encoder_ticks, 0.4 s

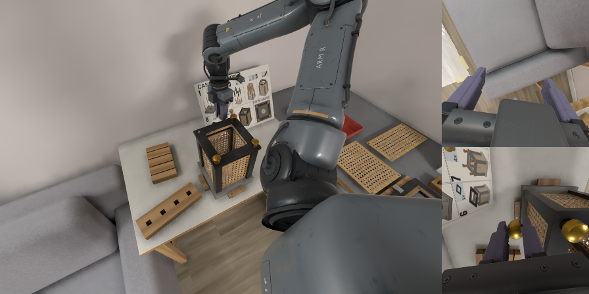R joints 22 132 -51 111 -59 33 47, 201 -627 232, -6 8 -100, -69 72 10, 25. L joints 39 -11 -6 83 -13 -108 23, 638 95 165, 25 -7 -96, 0 -100 7, 94. Torso joints 451. Base. Head -86 52. Camera 165 -75 717, 4 -62 -79, -100 -7 0
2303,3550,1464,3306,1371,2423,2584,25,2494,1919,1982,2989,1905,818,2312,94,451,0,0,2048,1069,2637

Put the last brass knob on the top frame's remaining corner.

2304,3590,1532,3327,1327,2461,2444,0,2494,1919,1982,2990,1905,817,2312,94,450,0,0,2048,1070,2637
